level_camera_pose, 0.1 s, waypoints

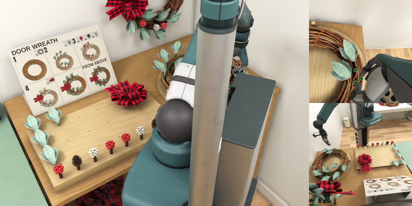R 287 812 1191, -58 80 15, 78 60 -19, 10, tips 17 28 105, 18 62 106, 6 43 74. Base. Camera 940, -2 64 77, 100 3 0
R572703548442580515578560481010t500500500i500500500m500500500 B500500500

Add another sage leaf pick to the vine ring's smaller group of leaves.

R561703544442580514578560481012t500499501i499505502m500500501
